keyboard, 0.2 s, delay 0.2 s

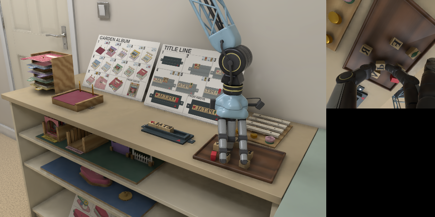R 217 464 875, 0 100 0, -5 0 -100, 22, tips 0 -24 175, 30 121 160, 0 21 178, -30 124 158. Camera 1302, 1 37 93, 100 -2 0

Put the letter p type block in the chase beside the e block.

> a8 r15 w6 q7 x17 index 0 -5 3 ring 0 -5 4
